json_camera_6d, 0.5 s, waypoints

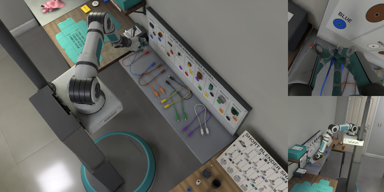R 5 -347 1943, 70 -2 72, 27 93 -24, 7, tips 0 -12 142, 7 -3 140, 5 7 140, -4 14 143, -12 -9 143. Base. Camera 1692, -7 -45 -89
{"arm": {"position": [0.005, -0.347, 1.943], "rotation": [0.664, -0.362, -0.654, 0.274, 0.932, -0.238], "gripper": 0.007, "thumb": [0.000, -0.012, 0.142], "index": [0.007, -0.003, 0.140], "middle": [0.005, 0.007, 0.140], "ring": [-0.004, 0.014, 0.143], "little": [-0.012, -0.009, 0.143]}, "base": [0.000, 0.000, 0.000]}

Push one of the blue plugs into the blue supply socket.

{"arm": {"position": [0.004, -0.384, 1.934], "rotation": [0.677, -0.390, -0.624, 0.309, 0.920, -0.240], "gripper": 0.000, "thumb": [0.000, -0.004, 0.137], "index": [-0.004, 0.001, 0.133], "middle": [-0.002, -0.003, 0.133], "ring": [0.002, -0.004, 0.132], "little": [0.003, 0.005, 0.131]}, "base": [0.000, 0.000, 0.000]}
